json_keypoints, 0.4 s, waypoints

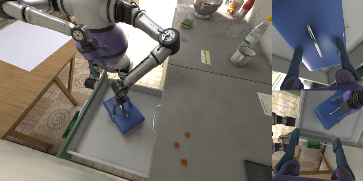R 359 161 263, 14 32 -94, 99 -1 14, 100. L 487 330 94, 1 1 -100, 69 -72 0, 100. Camera 802 478 790, -55 -12 -82, -26 97 3
{"right": {"points": [342.8, 122.2, 375.0, 300.1, 161.7, 254.1, 418.8, 160.2, 271.2]}, "left": {"points": [485.5, 328.7, 214.4, 528.4, 286.2, 94.6, 445.3, 372.8, 94.2]}}

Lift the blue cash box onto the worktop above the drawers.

{"right": {"points": [339.3, 142.0, 312.8, 307.3, 201.4, 196.8, 420.8, 164.2, 208.5]}, "left": {"points": [501.0, 354.2, 234.4, 542.0, 310.1, 114.5, 460.1, 397.8, 114.3]}}
